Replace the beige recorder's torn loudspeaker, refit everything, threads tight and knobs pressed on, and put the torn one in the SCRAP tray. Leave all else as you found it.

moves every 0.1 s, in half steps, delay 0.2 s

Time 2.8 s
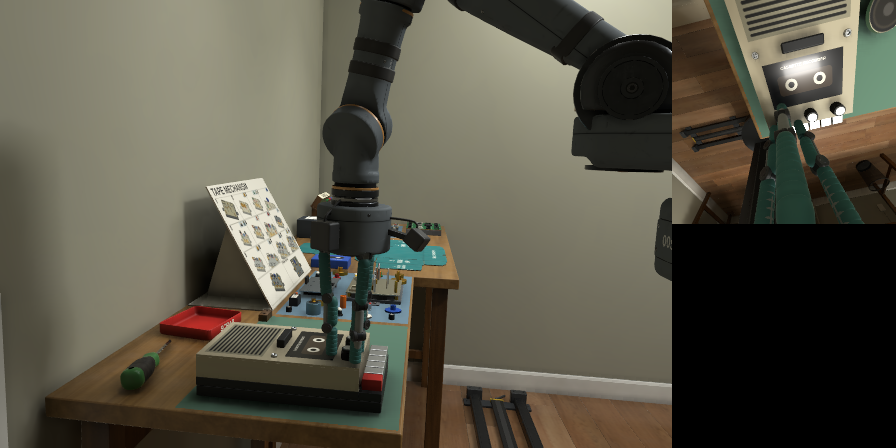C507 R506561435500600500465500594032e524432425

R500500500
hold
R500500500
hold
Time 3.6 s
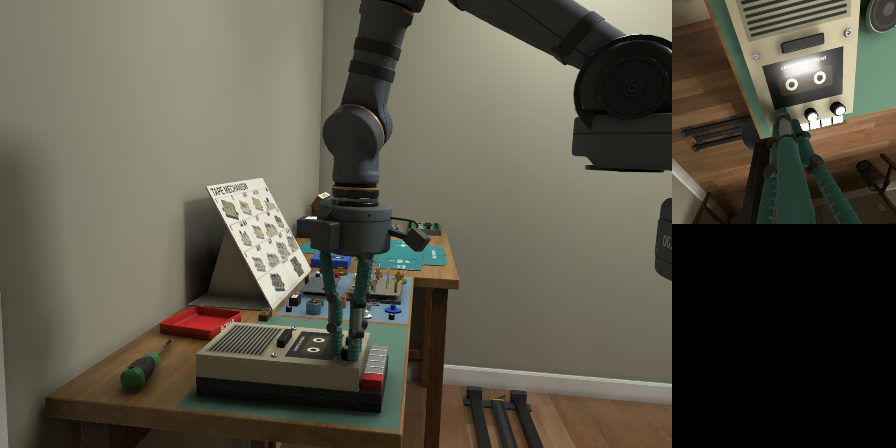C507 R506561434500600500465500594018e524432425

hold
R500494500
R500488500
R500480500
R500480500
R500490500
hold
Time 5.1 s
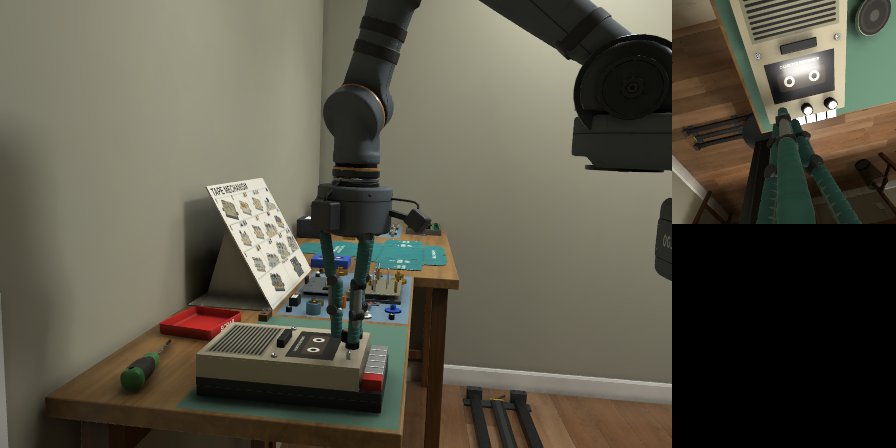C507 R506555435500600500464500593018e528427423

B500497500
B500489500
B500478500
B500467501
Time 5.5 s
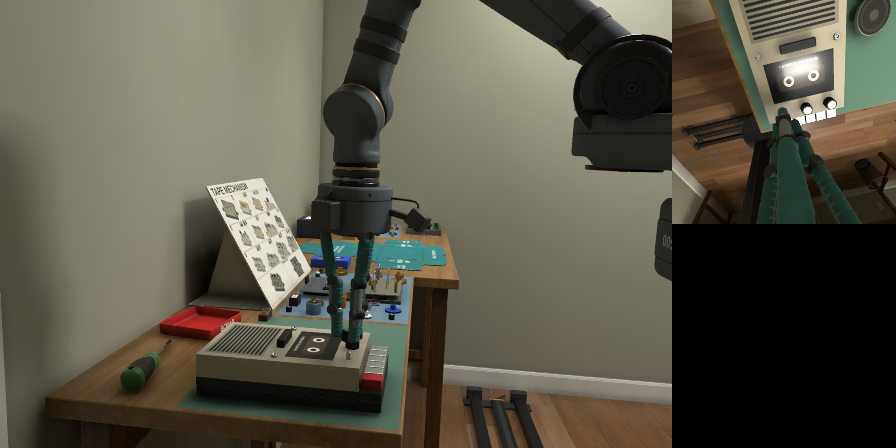C507 R506555435500600500465500594018e528427423

B500457501
B500448501
B500442501
B500438501
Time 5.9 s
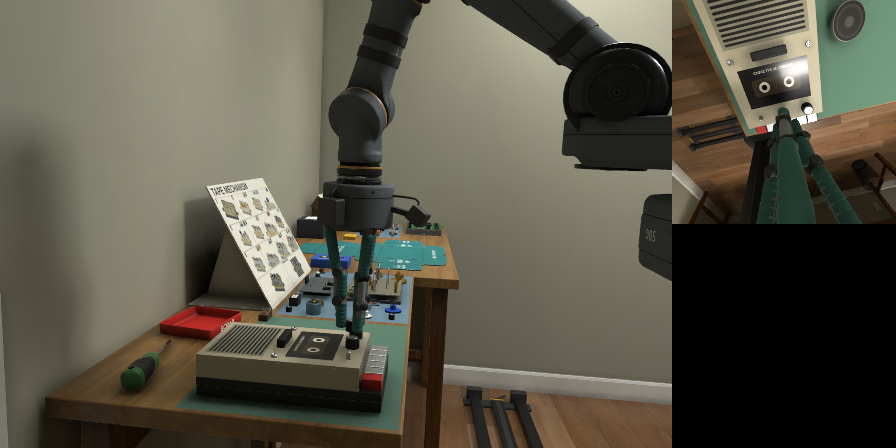C507 R508555451500600500464500593018e531427442

B500435501
B500435501
B500438501
B499443501
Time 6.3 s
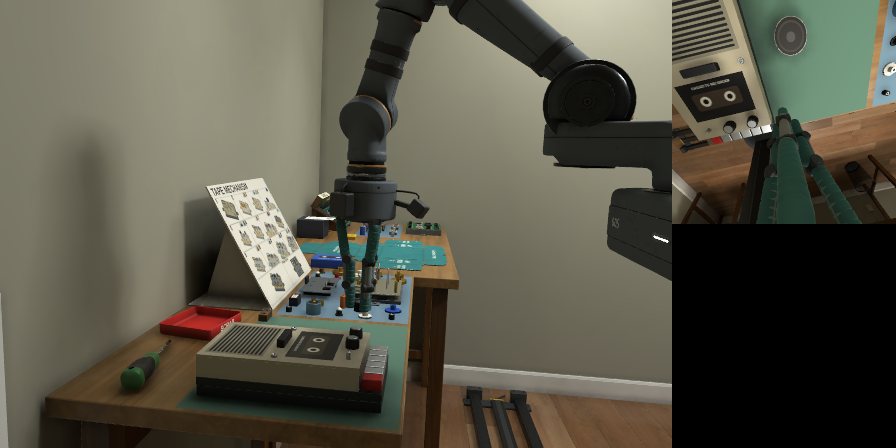C507 R512555475500600500464500593018e534427463

B499449501
B500457500
R499500497 B500467500
B500478500
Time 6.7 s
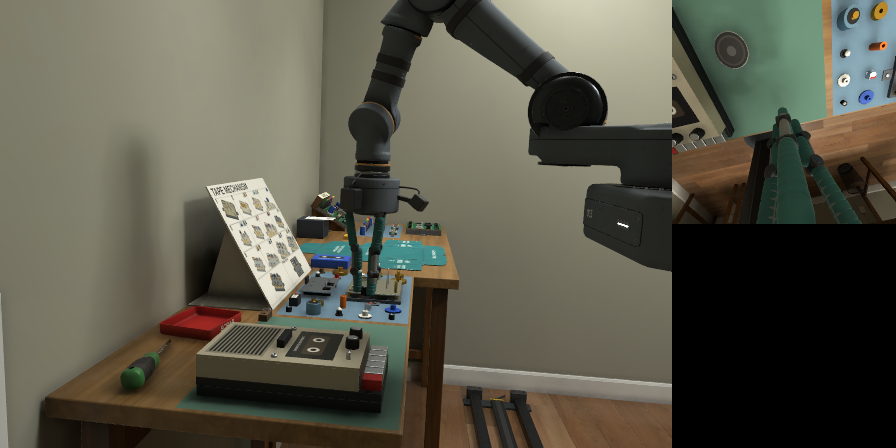C507 R516555500500600500464500593018e538427488

B500489500
hold
hold
hold
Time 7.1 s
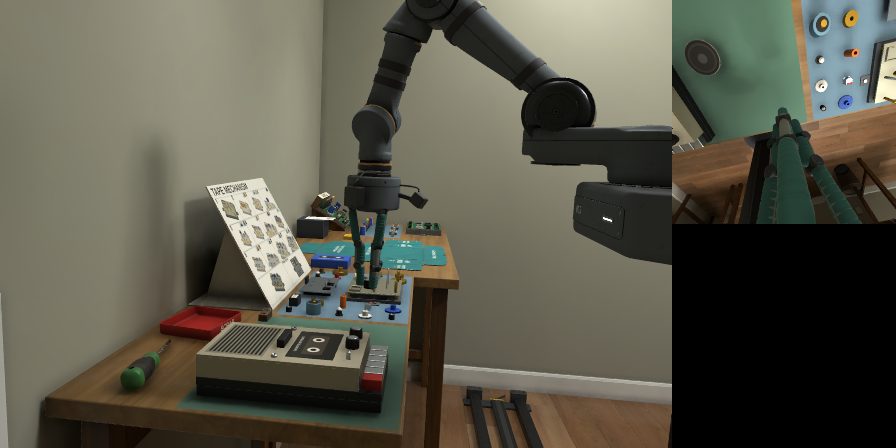C507 R517555511500600500464500593018e540427499

hold
hold
hold
hold
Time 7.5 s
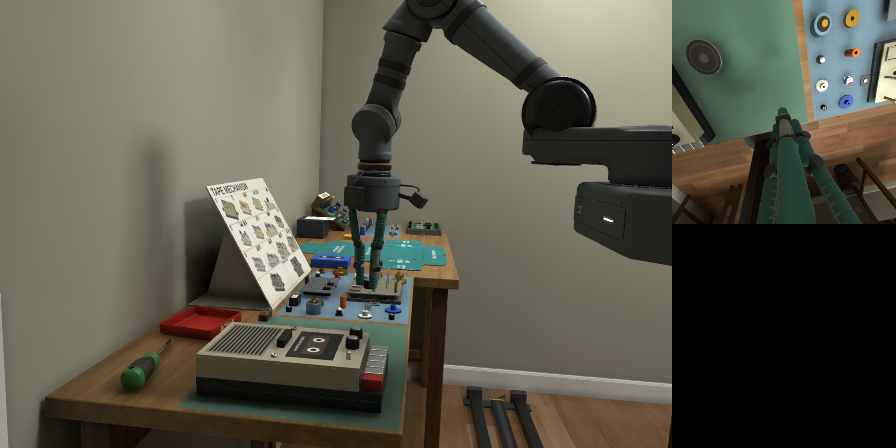C507 R517555510500600500464500593018e539427498

R489510496
R474520488
R452536480
R433550473
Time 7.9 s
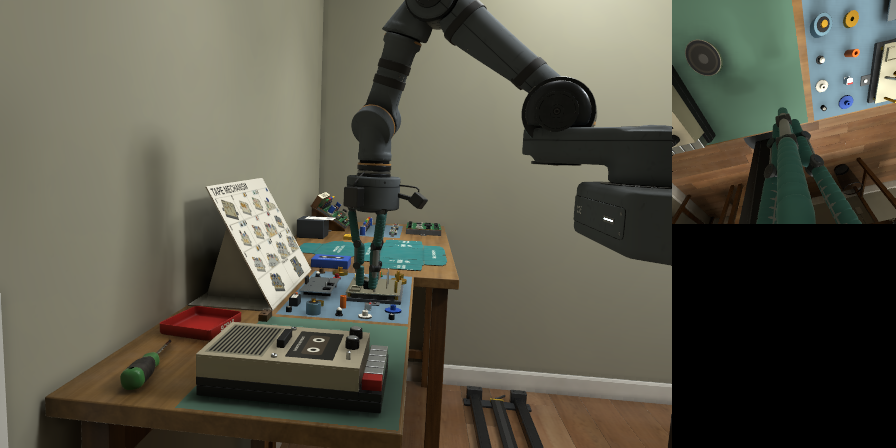C507 R516555510500600500464500593018e539428499

R424558468
R423558467
R433552473
R449544481
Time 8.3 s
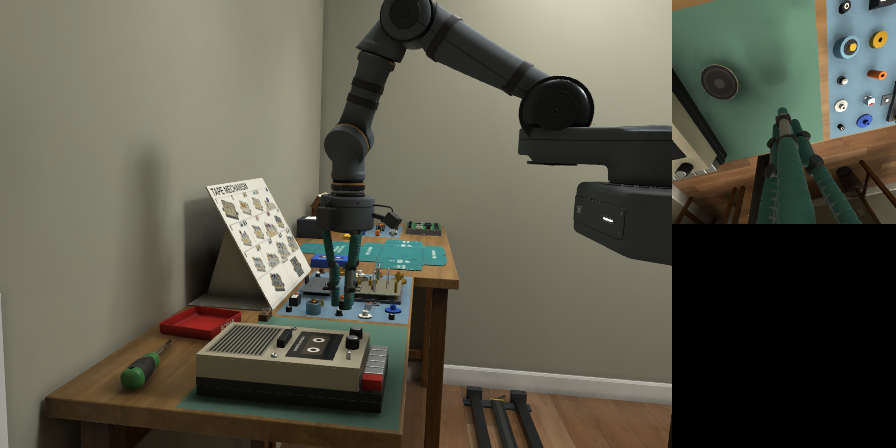C507 R503566505501600500464501593018e527439495

R474532490
R492522497
hold
R500502500
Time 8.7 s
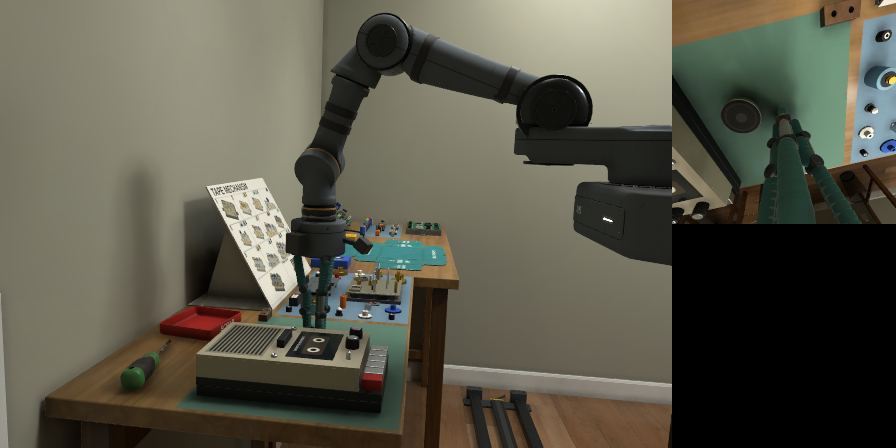C507 R492576500501600500464500593018e518450491

hold
hold
R500500500500500500514
hold
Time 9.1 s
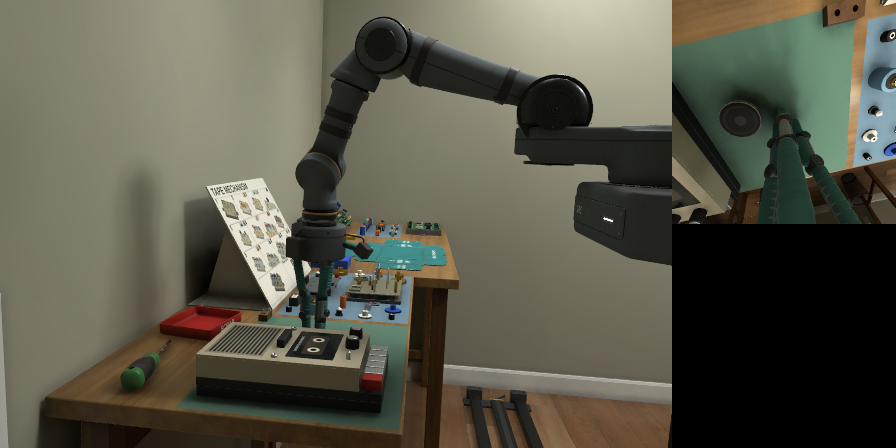C507 R492577500500600500464500593018e518451491

hold
hold
hold
hold
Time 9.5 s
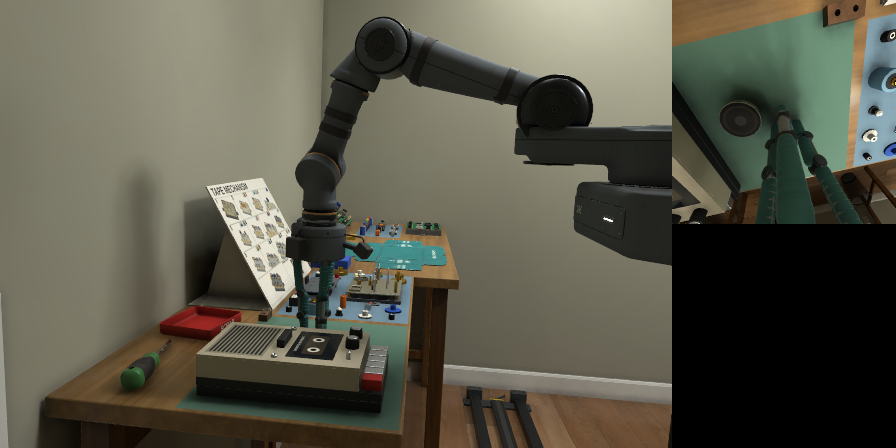C507 R492577500500600500464500593031e518451491

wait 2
R500482500
R501462498
R508440479
R514426456
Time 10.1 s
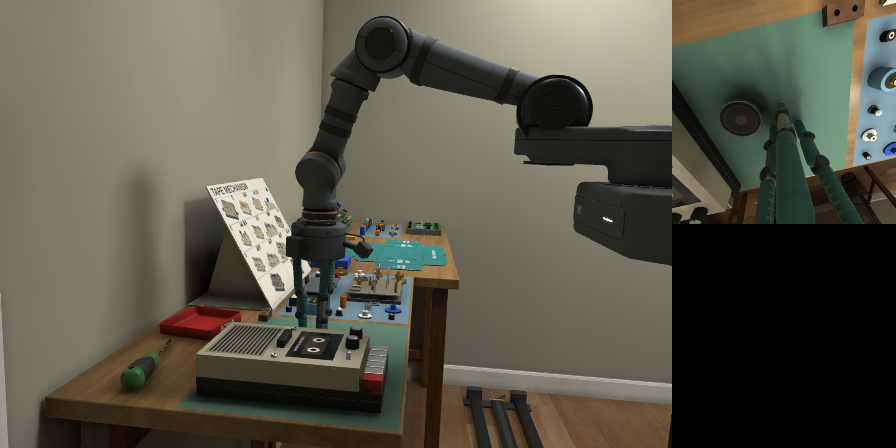C507 R492576500500600500464500593032e518449491

R521440425
R528462401
R529476391
R532478390
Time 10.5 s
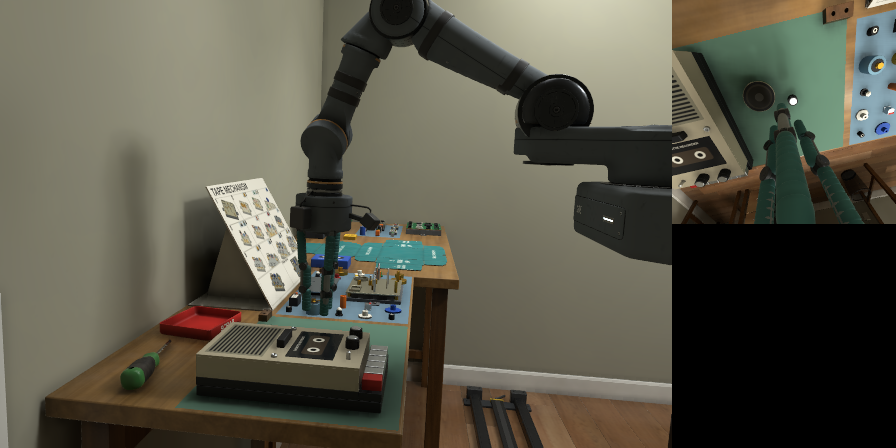C507 R495562491499600500464499593032e523436483

R534478391
R531478392498502499500
R530480394
R529484404
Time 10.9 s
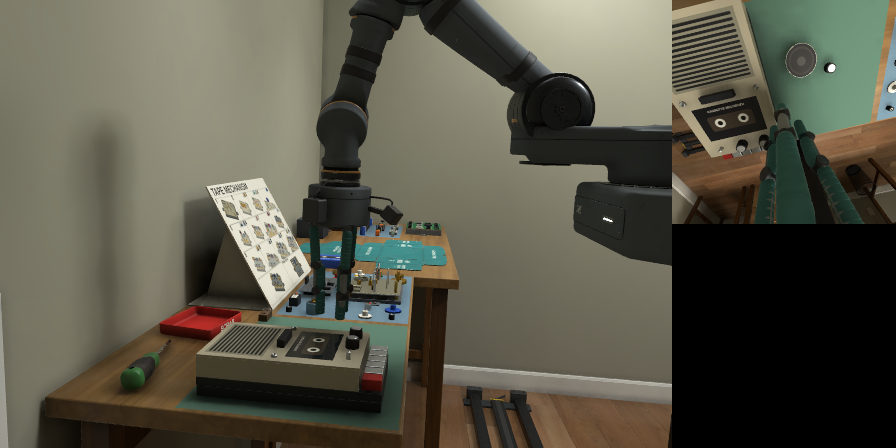C507 R501556467499600501464499593032e525428466

R521496431
R512506462
R504508484
hold
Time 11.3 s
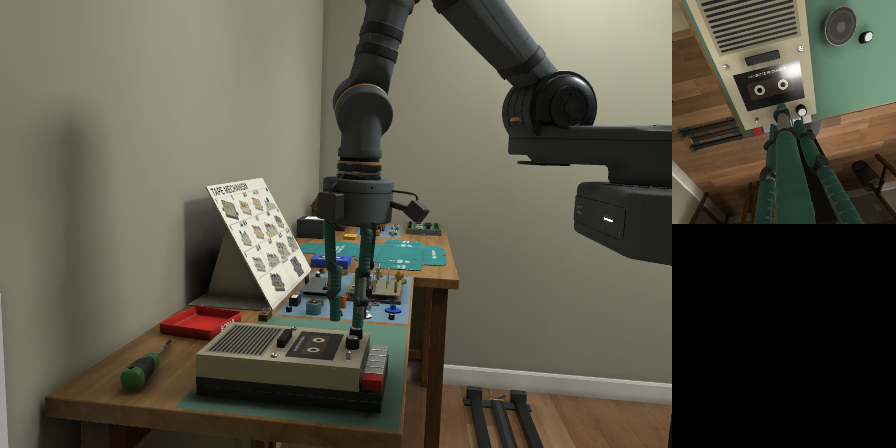C507 R507553447499600501465499594032e528424451

R500500500
hold
hold
R499512504
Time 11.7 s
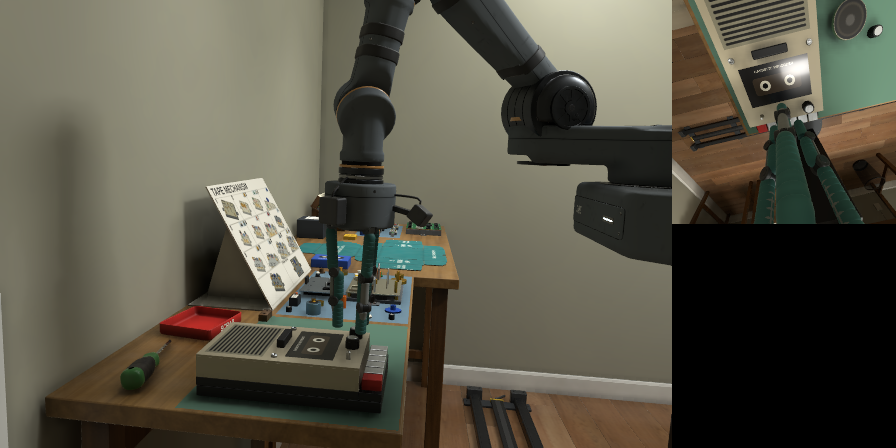C507 R507554445500600500465499594032e527425449

R498526506498500499500
R499532504
R497528501
R500516500
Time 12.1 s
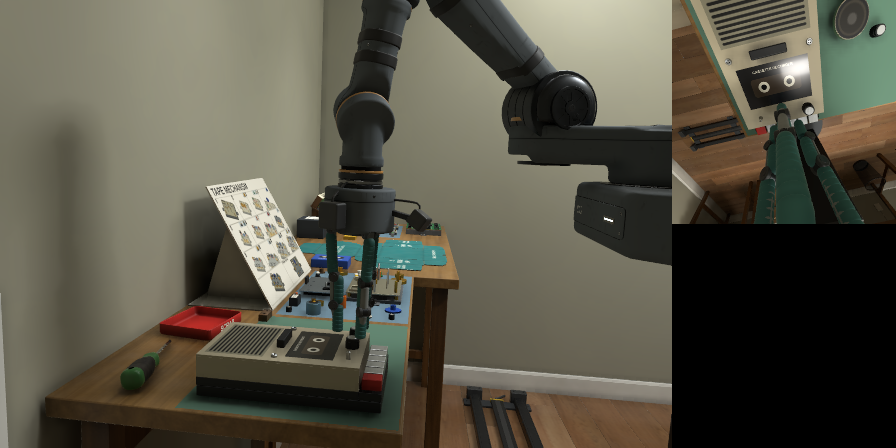C507 R507557446500600500465500594032e525427449

hold
R500500500
R500500500500500500477
hold
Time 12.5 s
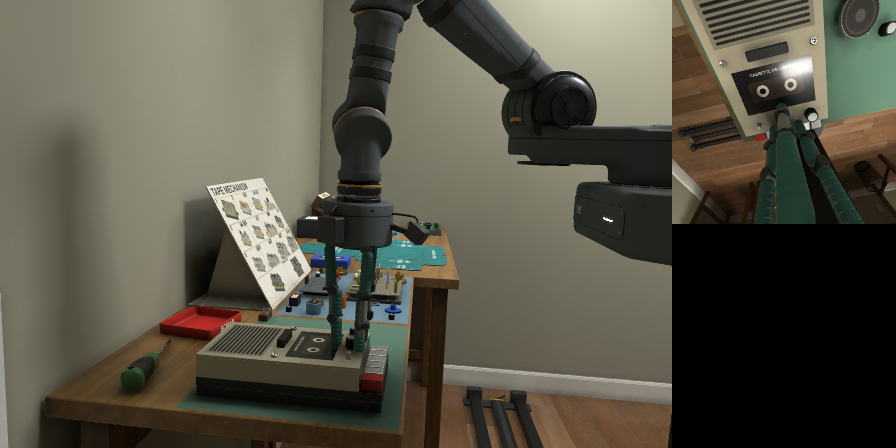C507 R507561446500600500465500594032e523430449

R500500500
hold
hold
hold
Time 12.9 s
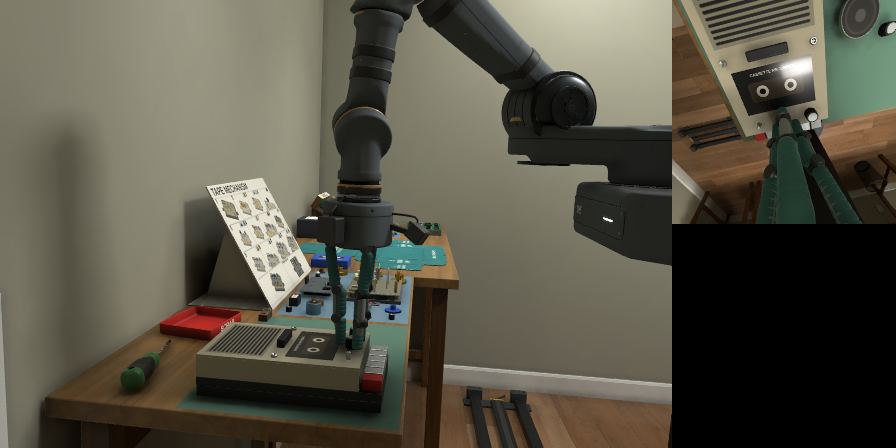C507 R507561446500600500465500594019e523430449

hold
hold
R500494500
R500488500
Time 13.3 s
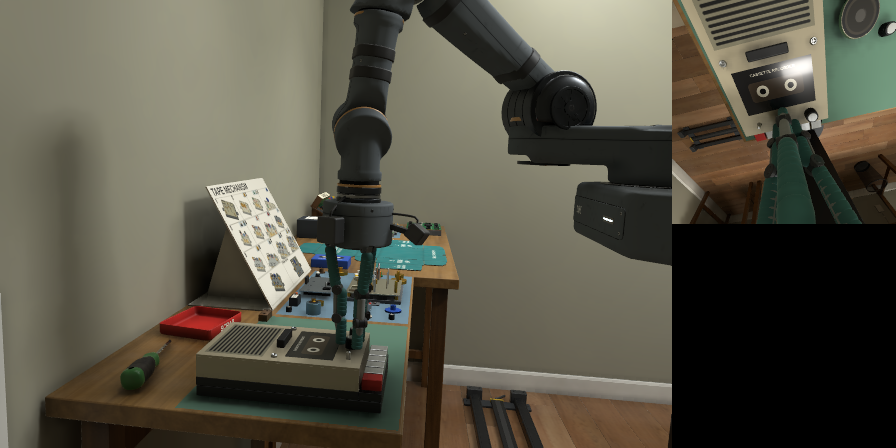C507 R507561446500600500465500594018e523430449

R500480500
R502476501
R502486501
hold
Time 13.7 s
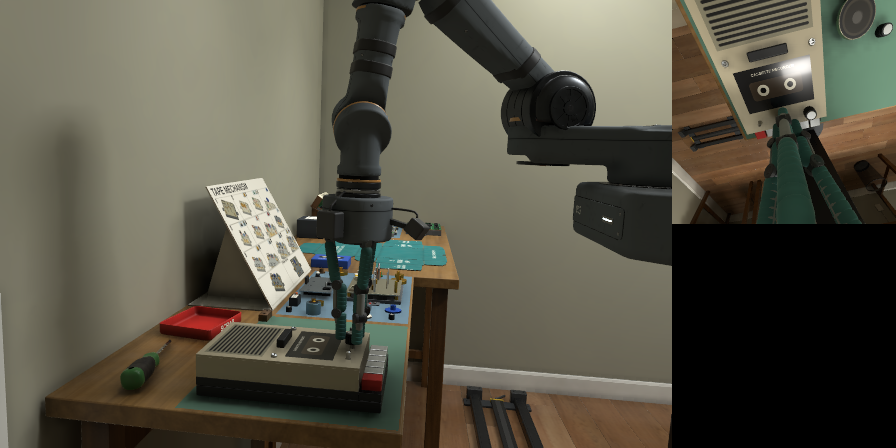C507 R507558446500600499465500594018e524428449

hold
hold
R499484504
R491472512
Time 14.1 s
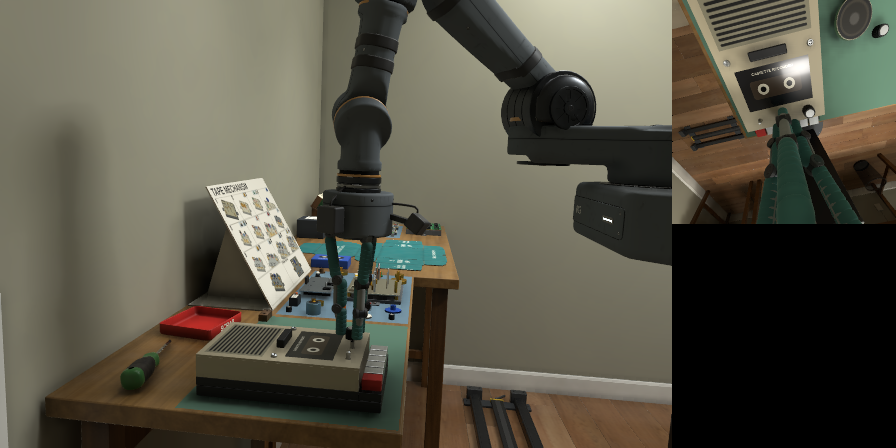C507 R507557446500600500465500594018e525427450

R468486540
R447506570
R433518584
R431522590502500501500
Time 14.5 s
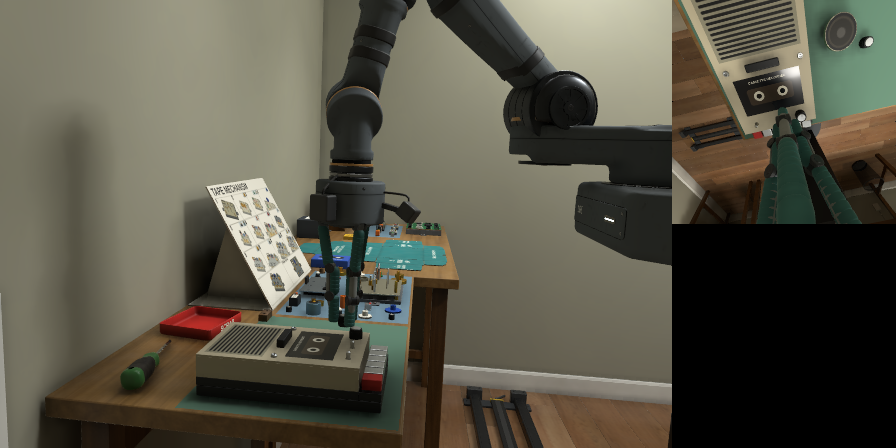C507 R503554452500600500465501594018e526425453

R432522588
R432520588
R431520590
R432524588
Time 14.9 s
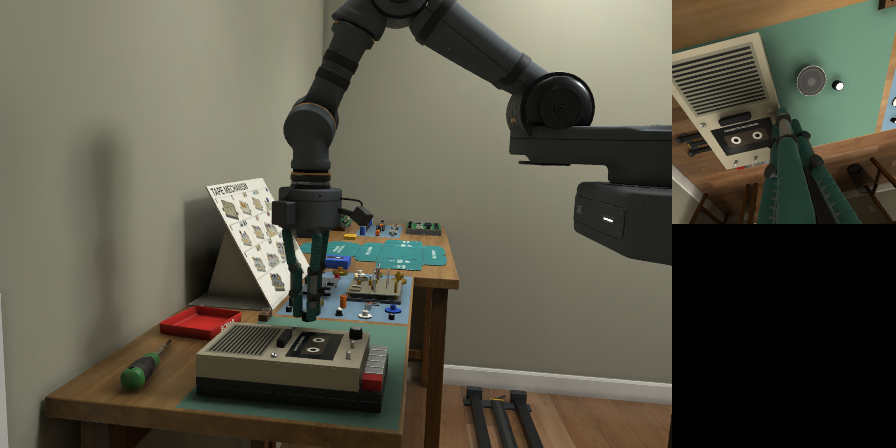C507 R488559471501600499465501594018e520434467

R433528584
R438536577
R459554549
R482566519
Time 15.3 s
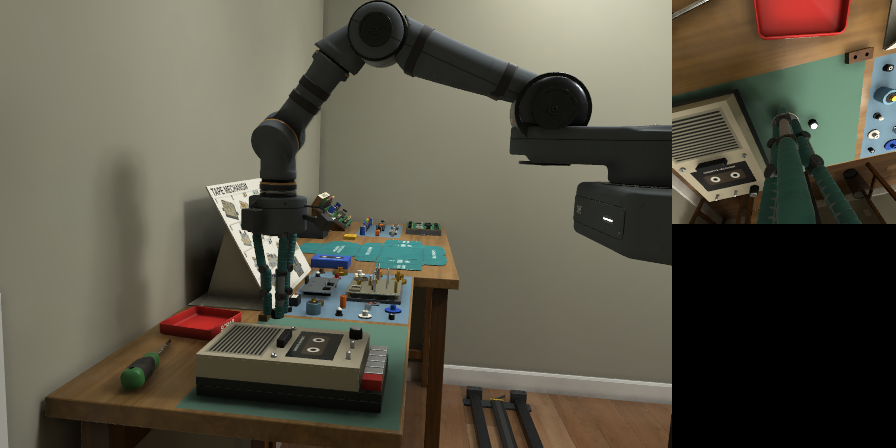C507 R473565490502600499465501594018e514447479

R493552502
R499528497
R501512498
R501504498
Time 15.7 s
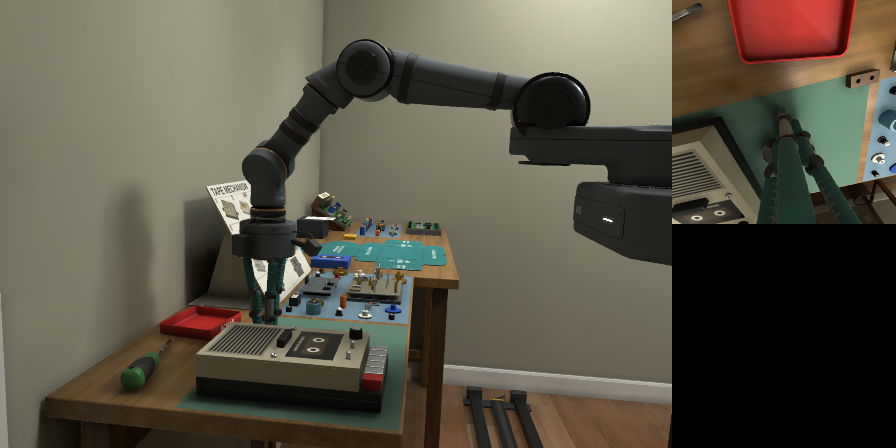C507 R470576495501600500465500594018e510461483

hold
hold
R498502499500500500514
hold
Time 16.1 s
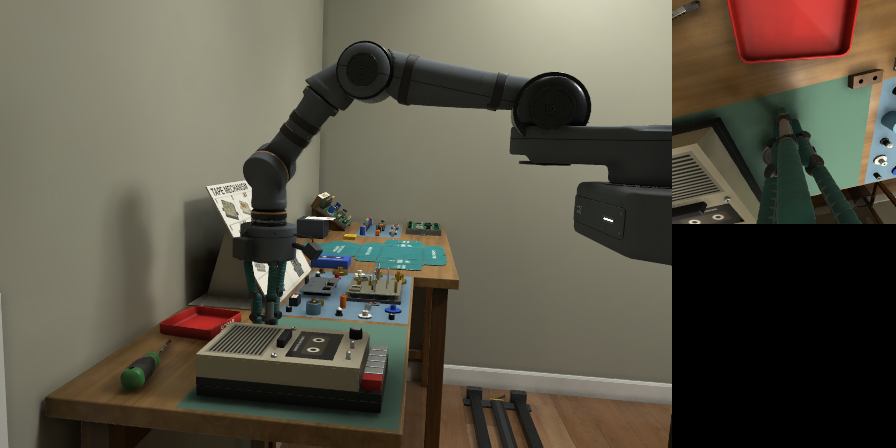C507 R470577495500600500465500594018e510462483

hold
hold
hold
hold
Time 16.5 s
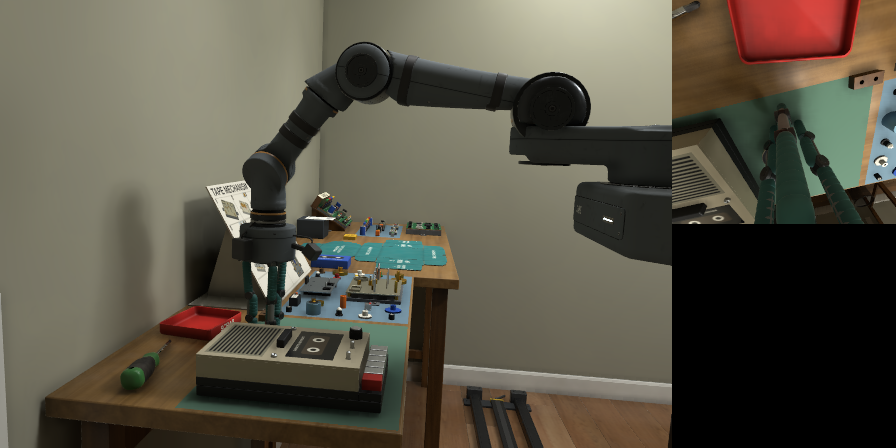C507 R470577495500600500465500594032e510462483

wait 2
R503478499
R507456494
R527442474
R553440449
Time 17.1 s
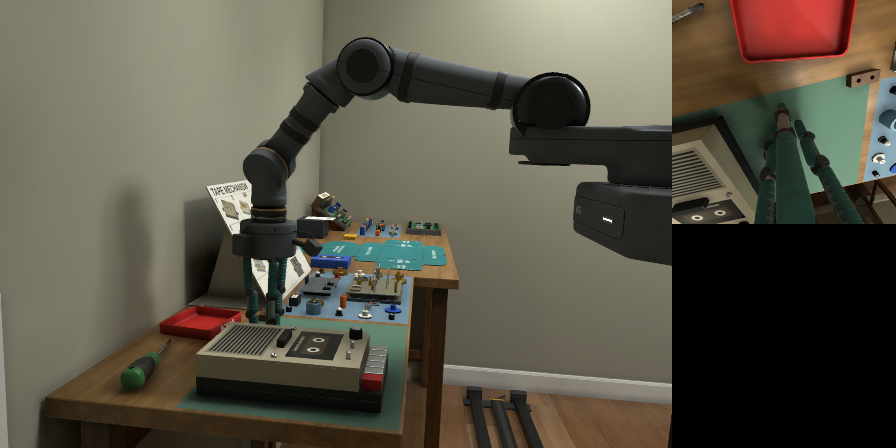C507 R470574495500600500465500594032e511460483

R573450429
R585464418
R589472415
R589474415
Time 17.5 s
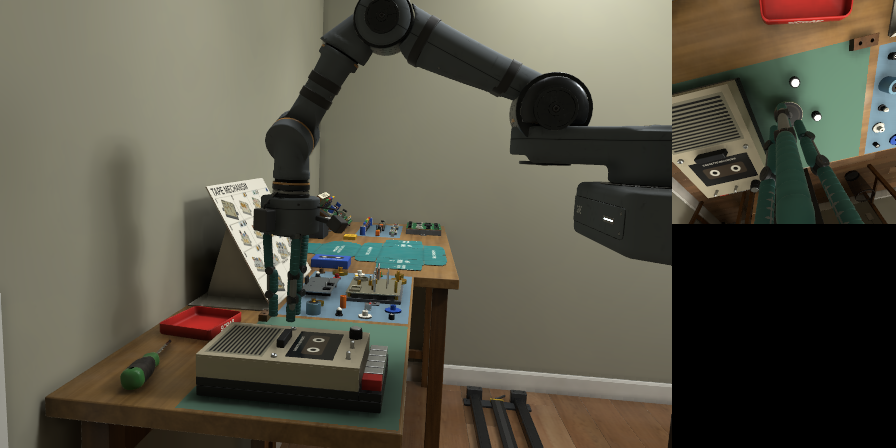C507 R482562482499600500465500594032e516443477

R588474417
R582476421
R563482440
R542488460
